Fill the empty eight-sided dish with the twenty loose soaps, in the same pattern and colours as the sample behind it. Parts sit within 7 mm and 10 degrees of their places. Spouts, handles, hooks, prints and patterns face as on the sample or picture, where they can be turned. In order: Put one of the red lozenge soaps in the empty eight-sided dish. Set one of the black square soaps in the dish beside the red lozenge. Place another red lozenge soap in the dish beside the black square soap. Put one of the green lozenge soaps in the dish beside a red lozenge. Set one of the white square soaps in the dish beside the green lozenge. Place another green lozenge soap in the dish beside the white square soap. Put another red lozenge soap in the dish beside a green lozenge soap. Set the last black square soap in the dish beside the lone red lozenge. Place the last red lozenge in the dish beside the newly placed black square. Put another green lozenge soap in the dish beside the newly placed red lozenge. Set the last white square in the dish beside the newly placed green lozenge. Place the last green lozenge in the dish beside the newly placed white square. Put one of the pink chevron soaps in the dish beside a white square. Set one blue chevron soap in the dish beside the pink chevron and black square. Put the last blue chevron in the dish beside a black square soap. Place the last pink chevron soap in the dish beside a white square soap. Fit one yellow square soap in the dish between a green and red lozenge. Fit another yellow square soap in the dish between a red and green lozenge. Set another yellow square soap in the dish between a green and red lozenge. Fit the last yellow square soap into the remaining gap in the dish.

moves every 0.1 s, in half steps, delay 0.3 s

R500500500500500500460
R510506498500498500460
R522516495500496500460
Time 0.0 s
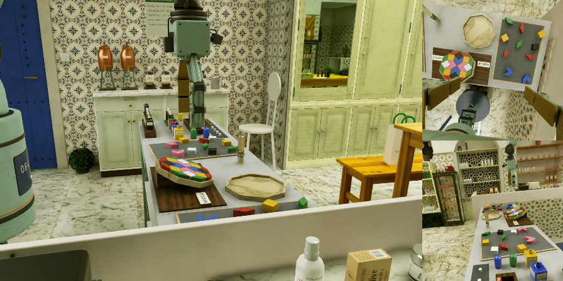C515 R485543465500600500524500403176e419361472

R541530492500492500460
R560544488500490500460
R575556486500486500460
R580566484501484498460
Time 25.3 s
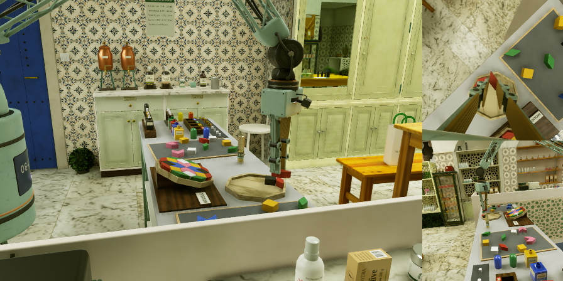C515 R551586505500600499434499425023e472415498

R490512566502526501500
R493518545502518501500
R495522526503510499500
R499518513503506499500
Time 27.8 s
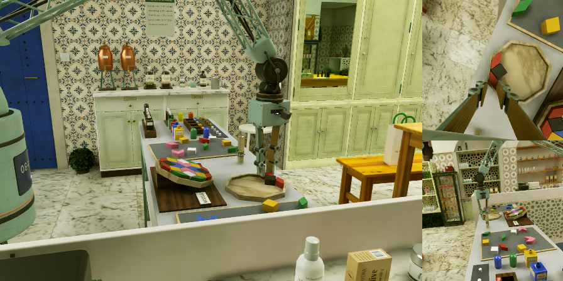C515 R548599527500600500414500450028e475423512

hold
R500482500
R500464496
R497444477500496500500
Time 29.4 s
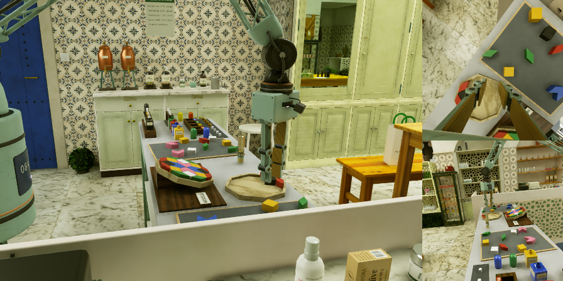C515 R544586480500600501430501429038e470410480

R492500397497486501500
R493506409497486501500
R495512425497488501500
R495518447496492498500
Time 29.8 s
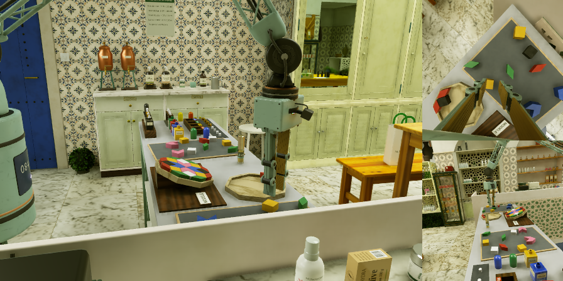C515 R542587458500600501438501422038e469410465

R497522468
R499518488497498501500
R501510498
R500504500
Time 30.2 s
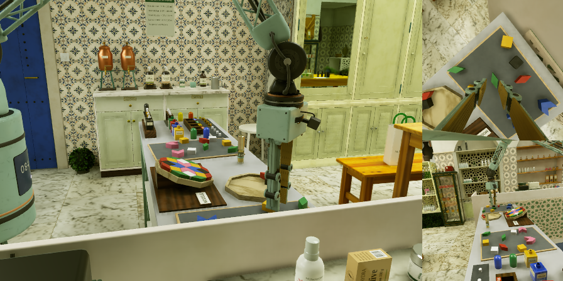C515 R541590445501600501443501418038e470412457

hold
hold
hold
R499516502
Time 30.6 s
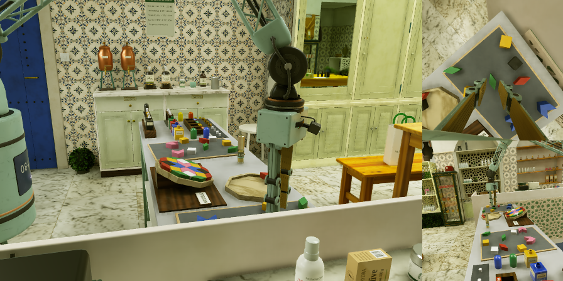C515 R541591445500600500444500417038e470413457

R500532500
R500538500
R500530500
R500516500
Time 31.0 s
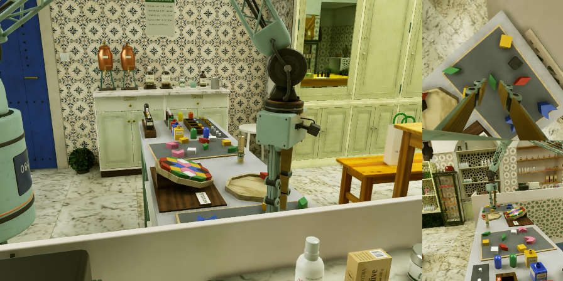C515 R541595445499600500444500417038e472416457

R500508500
hold
R500500500501500498462
hold
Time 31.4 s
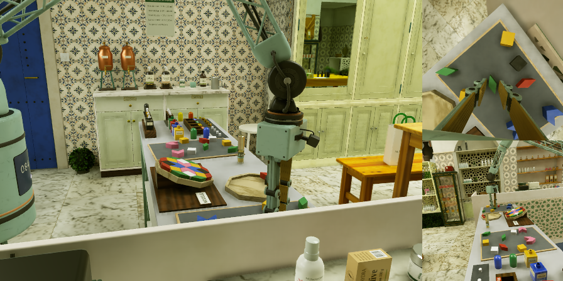C515 R541599445499600500444500417038e474419457

R500500500500500500500
hold
hold
R500500500
